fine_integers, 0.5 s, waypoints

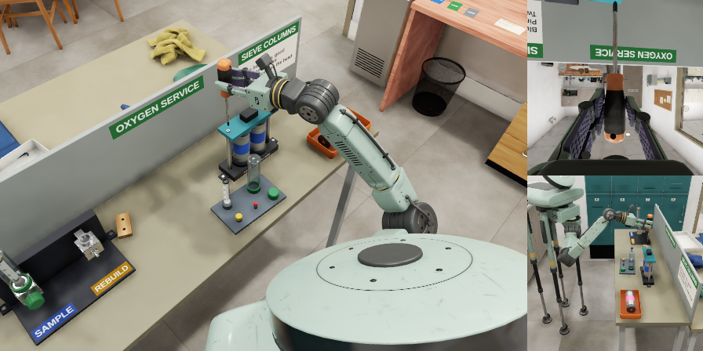R 797 56 344, 74 62 -27, -64 77 0, 32. Base. Camera 20 168 961, 61 -16 -78, -23 -97 3
79682,5606,34445,-6430,17550,4825,3203,0,0,0

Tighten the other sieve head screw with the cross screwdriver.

79750,5802,32872,-6551,17610,5017,0,5,16,0
